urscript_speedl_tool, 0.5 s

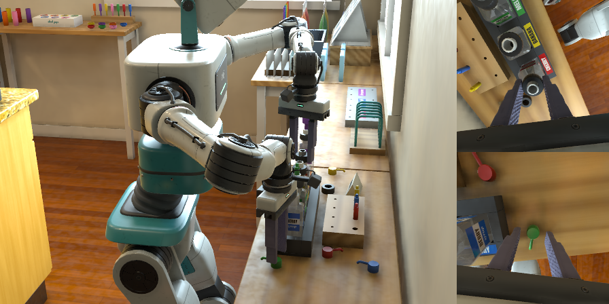R 100 776 1259, 0 100 0, -45 0 -89, 46. L 191 668 1574, 0 100 0, -87 0 50, 37. Base. Camera 815, -1 38 92, 100 2 0

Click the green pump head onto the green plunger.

speedl(in_tool([0.000, 0.000, 0.041, 0.00, 0.00, 0.02]), a=5) # right
rq_move(225) # right
speedl(in_tool([0.000, 0.000, 0.000, 0.01, 0.00, 2.22]), a=5) # left
rq_move(199) # left
set_base([0.000, 0.000, 0.000])
